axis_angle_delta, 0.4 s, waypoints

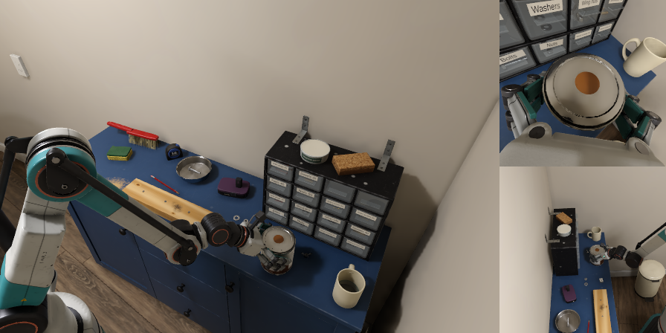R 714 87 74, 77 -1 -63, -1 -100 0, 115. Camera 449 -493 974, 21 72 -66, 96 -28 0

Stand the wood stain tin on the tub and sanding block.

position: 0.2 0.0 -0.2; rotation: 0.51 0.86 -0.11 0.1; gripper: 9.2
